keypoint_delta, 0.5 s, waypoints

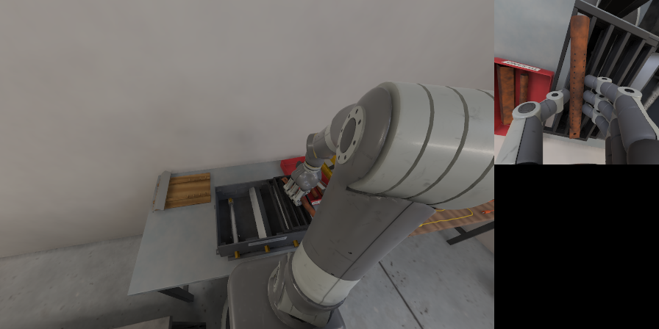R 233 622 416, -3 100 -1, -90 -3 -44, 22, tips 0 -24 176, 30 21 179, 0 22 178, -30 22 178. Base. Camera 788, 0 72 70, 100 0 0

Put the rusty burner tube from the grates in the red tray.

R500500500484499492517500509t500530486i500482494m500482494r500482494 B500500500
